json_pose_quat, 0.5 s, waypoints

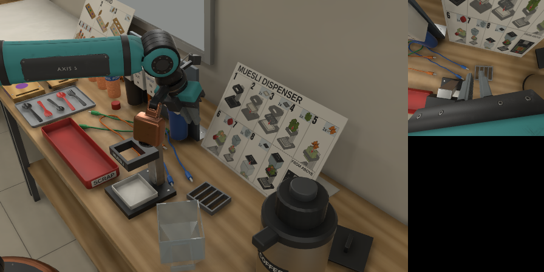R 686 -139 245, 39 5 -92, 50 -85 17, 14. Base. Camera 245 -946 835, 42 71 -57, 86 -51 0
{"arm": {"position": [0.686, -0.139, 0.245], "rotation": [0.032, 0.942, 0.270, 0.197], "gripper": 0.014}, "base": [0.000, 0.000, 0.000]}

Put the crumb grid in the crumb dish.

{"arm": {"position": [0.672, -0.182, 0.047], "rotation": [-0.024, 0.969, 0.082, 0.232]}}
